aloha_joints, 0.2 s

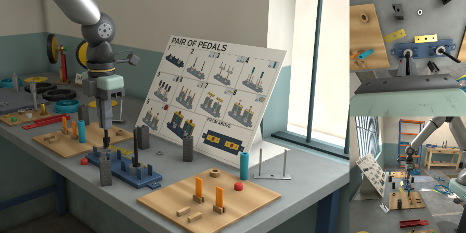R joints 28 30 12 113 -9 38 -10, 487 -150 861, 1 0 -100, 0 -100 0, 7. Torso joints 483. Camera -55 -1015 1196, 63 71 -30, 75 -67 -1
[0.487, 0.521, 0.201, 1.967, -0.163, 0.662, -0.183, 0.07, 0.483]

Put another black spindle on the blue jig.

[0.487, 0.523, 0.199, 1.970, -0.165, 0.656, -0.183, 0.00, 0.483]
